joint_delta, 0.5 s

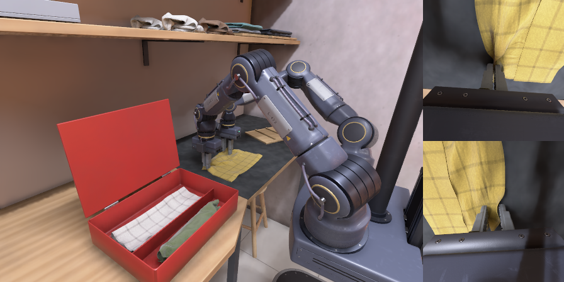R joints 11 54 33 80 -50 68 -52, 548 -144 13, -3 0 -100, 100 -1 -3, 22. L joints -25 56 -8 76 -14 58 -62, 539 33 13, -3 0 -100, -100 1 3, 3. Torso joints 441. Base. Camera 56 736 471, 51 -77 -38, -83 -56 2

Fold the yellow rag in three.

R504492500518500492506491 L500500500500500499500503 B500500500
